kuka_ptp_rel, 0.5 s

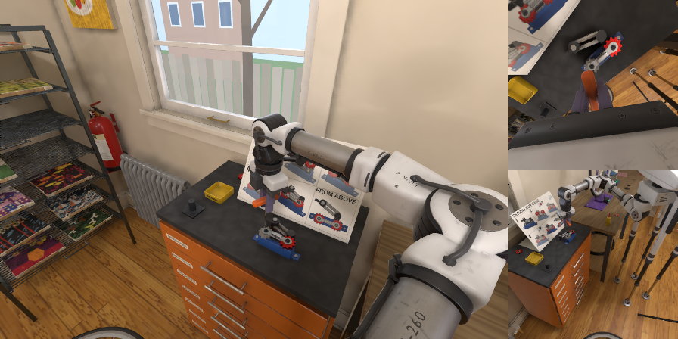R joints 64 108 -88 99 -72 89 104, 736 -114 160, 1 0 -100, -94 -35 -1, 15. Torso joints 688. Base. Head -8 33. Camera 258 -12 594, 83 -12 -55, -14 -99 0

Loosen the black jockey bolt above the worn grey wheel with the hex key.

PTP_REL {A1 -0.07, A2 -0.53, A3 -1.00, A4 -0.53, A5 -0.32, A6 -1.01, A7 2.76}
GRIP(0.2)
